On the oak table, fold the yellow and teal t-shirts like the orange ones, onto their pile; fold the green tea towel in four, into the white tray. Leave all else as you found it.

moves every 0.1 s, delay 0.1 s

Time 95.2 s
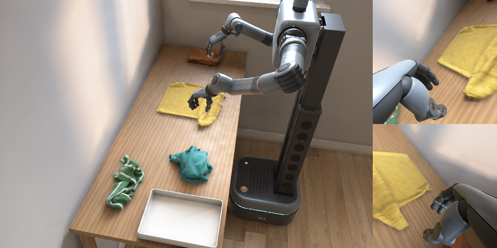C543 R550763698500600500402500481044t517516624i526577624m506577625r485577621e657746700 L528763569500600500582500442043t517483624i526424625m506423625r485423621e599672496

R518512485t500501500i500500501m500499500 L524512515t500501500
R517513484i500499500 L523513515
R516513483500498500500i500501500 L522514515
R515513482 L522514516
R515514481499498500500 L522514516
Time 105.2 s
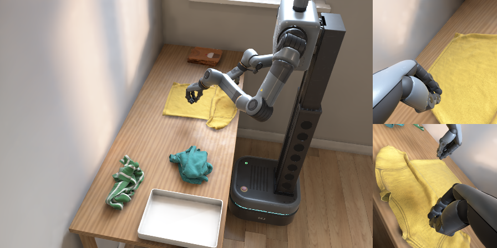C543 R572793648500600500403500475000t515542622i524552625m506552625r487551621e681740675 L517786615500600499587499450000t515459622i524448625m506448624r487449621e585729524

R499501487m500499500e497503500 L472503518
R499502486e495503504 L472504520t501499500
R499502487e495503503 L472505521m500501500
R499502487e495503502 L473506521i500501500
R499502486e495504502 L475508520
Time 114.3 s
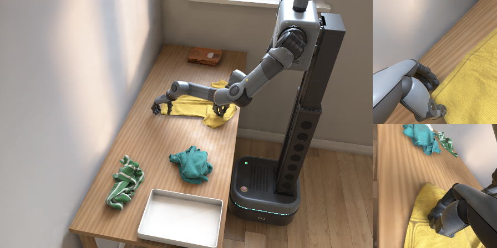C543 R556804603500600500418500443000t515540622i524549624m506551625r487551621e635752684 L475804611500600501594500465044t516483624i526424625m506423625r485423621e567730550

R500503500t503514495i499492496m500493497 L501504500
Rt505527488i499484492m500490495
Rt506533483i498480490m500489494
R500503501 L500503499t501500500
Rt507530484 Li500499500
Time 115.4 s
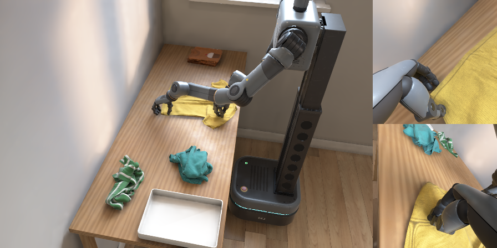C543 R556804603500600500418499443000t514544622i523547624m506550625r487547621e635752684 L475804611500600501594500465035t517478623i526428624m506425624r485429621e567730550

Lt502479495i499511498m500507499r500502500
Rt508530484 Lt501487497m500506499r500503500
Li500506499m500505499r500505500
Lt500501501i500502500m500503500r500505500
L500503500t499505502i500500501m500502501r500505500
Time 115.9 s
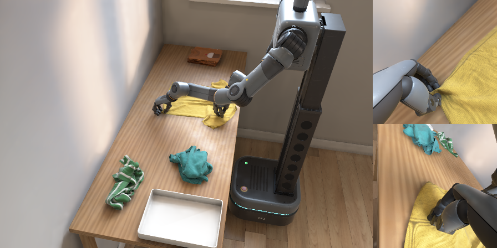C543 R556804603500600500418500443000t514544622i523547624m506549625r487547621e635752684 L475805611500600501594500465009t518460619i525438622m506433623r486433621e567731550

Lt499507502i500499501
Lt499506502i500498501r500503500
L501504499t499506502
R500503500 Li500497501
Lt500507502i500496501m500499501r500498500
Lt499508503i500496502m500500501r500495500
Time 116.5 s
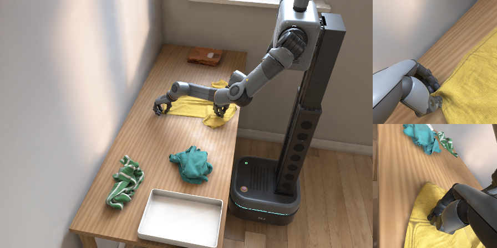C543 R556804603500600500418500443000t514544622i523547624m506550625r487547621e635752683 L475804611500600501594501465013t517466621i525438623m506434624r486438621e567731550

L500504499t499509503i500496502
Lt500505502i500497501r500501500
Lt501494499i500504499m500503499r501506500
Lt502485495i499509497m500505498
L500504498
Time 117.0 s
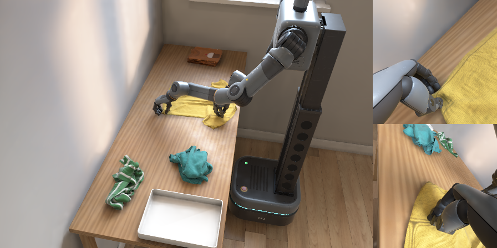C543 R556804603500600500418499443000t514544622i523547624m506550625r487547621e635752683 L475804611500600501594500465015t517467623i525437624m506436624r486438621e567730550

L499503499t502483494i499509497m500505498
Lt501489496m500504499r500501500
L500502499
L500503499t501491497r500502500
Lt501493498i500506499m500502500
Lt500496499i500504499m500501500r500502500
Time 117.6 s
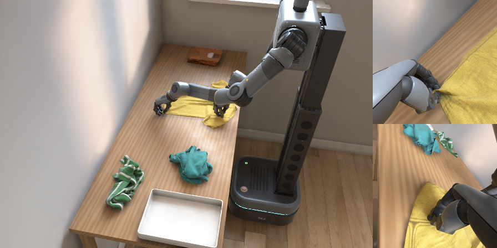C543 R556804603500600500418500443000t514544622i523547624m506550625r487547621e635752683 L475805611500600501594501465000t518457620i525441623m506441623r486442621e567731550

Lt501490496i499508498m500503499
R500504501 Lt501490496r500502500
L500504499t502482492i499512496m500506498
Lt503478489i499515494m500507497
R500503500 Lt503476488i499516494
Li499517493m500507497r500501500
Lt504476488
Lt504476487m500507497r500501500
L499504499t504475487i499518492m500508497r500501500
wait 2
R500504500 Li498519493r500501500
L499503499
hold
Lt504474486i498519492m500508497r500501500
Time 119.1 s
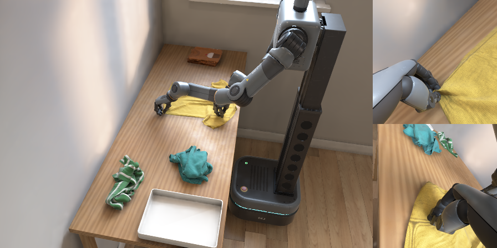C543 R556804603499600500418499443000t514545622i523547624m506550625r487547621e635752683 L475804611500600501594501465000t518457621i524442624m506445623r487447621e567731550

L500504499
Lt504473486
L498500499
L497498498
L496497498i498520491m500508496r500501500
L496496498
L495497498
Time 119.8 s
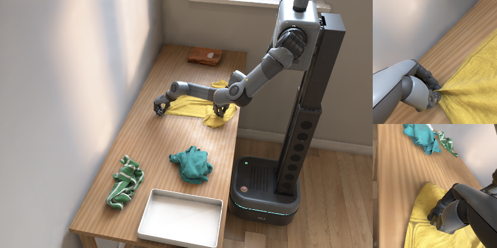C543 R556804603500600500418500443000t514545622i524547624m506549625r487547621e635752683 L474803610500600501594500465000t518456621i525442624m506445623r487448621e567730550

L494498498
L493499498
L492500497
L492500497
L491500498
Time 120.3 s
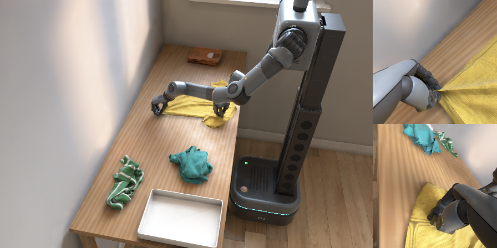C543 R556804603500600500418500443000t514545622i524547624m506550625r487547621e635752683 L471803609500600501594500465000t518456621i525442624m506445623r487448621e565728551

L492500498
hold
L499500499
hold
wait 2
R500494500500499499500t507527486i499483491m500490494r500501500 L501500500
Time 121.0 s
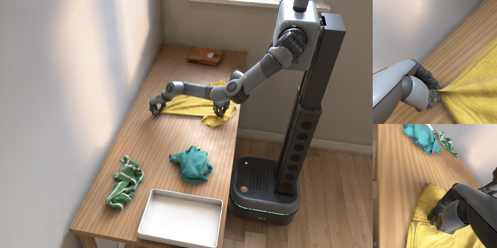C543 R556804603500600500418499443000t514545622i524547624m506550625r487547621e635752683 L469802608500600501594500465000t518456621i524442624m506445623r487448621e564728552

R500485500500498499500t505516494i499491496m500495497r500503500 L502500499
R499480498500497500500t503496500i501507501m500507500r499506499 L503500499
R499482497501497500500t503495502i501508502m500503499r499506500 L503500500
R498487495500497500500t502489502i501509500m500507499r499508500e488498502 L502500500
R496492493500496500500t501494501i500503499m500502499r500504500e484498504 L501500500
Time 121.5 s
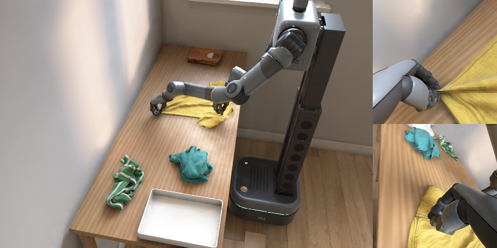C543 R556797602500600500420500440000t515543622i524554625m506555625r487552621e633752684 L470802608500600501594500465000t518456621i525442624m506445623r487448621e565728551

R494494490500495500500t500492501i501506499m500506500r499508500e482498500
R492495485500495500500t500498500i500502500m500502500r500503500
R491495482500495500500t500493500i501507500m500507500r499507500
R490496481500495500500t500498500i500502500m500502500r500502500
R489496480500495500500t500493500i501506500m500507500r499507500
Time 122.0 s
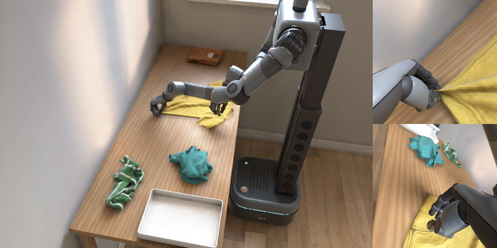C543 R552794596500600501425500434011t516534624i525561625m506561624r486561621e624750683 L470802608500600501594500465000t518456621i525442624m506445623r487448621e565728551

R489497480500495500500t500497500i500502500m500502500r500502500
R490498482499495500500t500493500i501507500m500507500r499507500
R491499484499495500500t500498500i500502500m500501500r500501500
R492502487500496500500t500493500i501506500m500506500r499506500
R493507490500496500500t500491500i501509500m500509500r499509500
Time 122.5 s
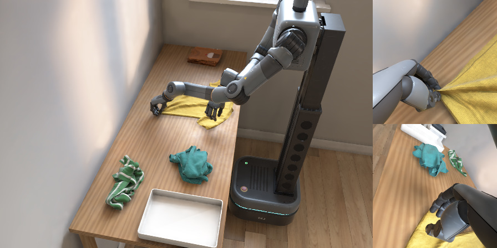C543 R546793585501600500433501426025t516526624i525568625m506568624r486568621e614748674 L470802608500600501594500465000t518456621i525442624m506445623r487448621e565728551

R494513492500497500500
R495517493500498500500
R497511496
R499504499
hold
